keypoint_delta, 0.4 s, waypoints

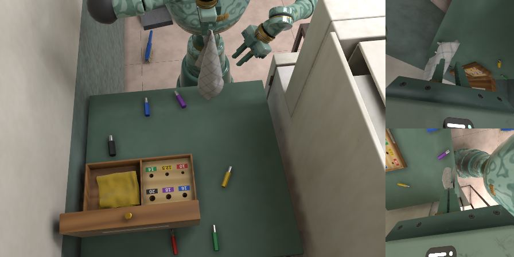R 19 843 850, -4 100 5, -14 -6 99, 2. L 143 999 860, -61 78 -13, 41 17 -90, 24. Base. Camera 2086, -2 87 50, 100 2 0

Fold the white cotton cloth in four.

R498500497498500507510500497 L483489501514508500506504496 B500500501
